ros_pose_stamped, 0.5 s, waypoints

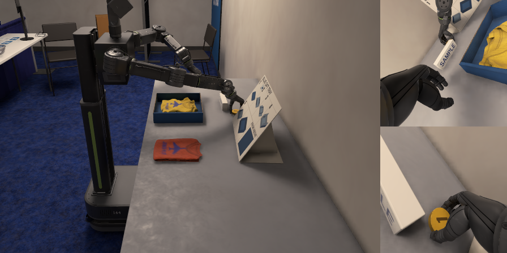R 716 -71 13, -1 0 -100, 92 38 -1, 53, tips 12 5 105, 17 70 106, 3 72 105, -11 63 103, -23 66 92. L 488 176 88, 1 0 -100, -89 45 -1, 26, tips 12 -20 105, 18 -59 105, 3 -58 105, -11 -59 102, -24 -60 92. Base. Camera 402 -1786 808, 2 89 -46, 100 -3 1
right_pose: {position: {x: 0.7155, y: -0.0706, z: 0.0126}, orientation: {x: -0.557, y: -0.831, z: 0.003, w: 0.003}}
right_gripper: {position: 0.0529}
right_thumb: {thumb_x: 0.0125, thumb_y: 0.0054, thumb_z: 0.1046}
right_index: {index_x: 0.0175, index_y: 0.0698, index_z: 0.1057}
right_middle: {middle_x: 0.0031, middle_y: 0.0720, middle_z: 0.1052}
right_ring: {ring_x: -0.0109, ring_y: 0.0628, ring_z: 0.1025}
right_little: {little_x: -0.0230, little_y: 0.0661, little_z: 0.0915}
left_pose: {position: {x: 0.4885, y: 0.1760, z: 0.0877}, orientation: {x: -0.525, y: 0.851, z: -0.002, w: 0.003}}
left_gripper: {position: 0.0263}
left_thumb: {thumb_x: 0.0124, thumb_y: -0.0197, thumb_z: 0.1048}
left_index: {index_x: 0.0181, index_y: -0.0587, index_z: 0.1052}
left_middle: {middle_x: 0.0034, middle_y: -0.0584, middle_z: 0.1054}
left_ring: {ring_x: -0.0106, ring_y: -0.0593, ring_z: 0.1022}
left_little: {little_x: -0.0235, little_y: -0.0603, little_z: 0.0922}
base: {forward: 0.0000, left: 0.0000, turn_left: 0.000}

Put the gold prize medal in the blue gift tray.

right_pose: {position: {x: 0.7154, y: -0.0706, z: 0.0122}, orientation: {x: -0.557, y: -0.831, z: 0.004, w: 0.003}}
right_gripper: {position: 0.0338}
right_thumb: {thumb_x: 0.0138, thumb_y: 0.0266, thumb_z: 0.1017}
right_index: {index_x: 0.0177, index_y: 0.0572, index_z: 0.1035}
right_middle: {middle_x: 0.0030, middle_y: 0.0631, middle_z: 0.1040}
right_ring: {ring_x: -0.0109, ring_y: 0.0629, ring_z: 0.1015}
right_little: {little_x: -0.0231, little_y: 0.0658, little_z: 0.0915}
left_pose: {position: {x: 0.4886, y: 0.1760, z: 0.0876}, orientation: {x: -0.525, y: 0.851, z: -0.002, w: 0.003}}
left_gripper: {position: 0.0262}
left_thumb: {thumb_x: 0.0122, thumb_y: -0.0192, thumb_z: 0.1047}
left_index: {index_x: 0.0181, index_y: -0.0586, index_z: 0.1052}
left_ring: {ring_x: -0.0099, ring_y: -0.0602, ring_z: 0.1018}
left_little: {little_x: -0.0231, little_y: -0.0602, little_z: 0.0922}
base: {forward: -0.0001, left: 0.0000, turn_left: 0.000}
